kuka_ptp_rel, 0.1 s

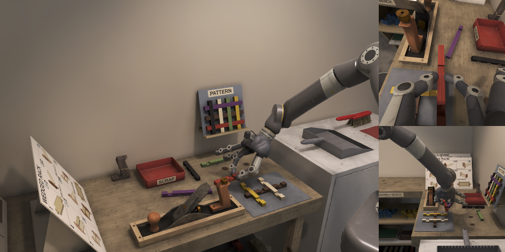R joints 55 54 38 98 4 49 -37, 635 -86 80, 24 62 -75, 95 -32 4, 11, tips 0 -20 175, 30 123 159, 0 15 178, -30 126 155. Torso joints 818. Base. Camera -20 894 793, 62 -67 -41, -73 -68 1

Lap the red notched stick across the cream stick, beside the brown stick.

PTP_REL {A1 1.95, A2 0.14, A3 -0.31, A4 0.25, A5 -0.33, A6 0.65, A7 -1.40}
GRIP(0.0)
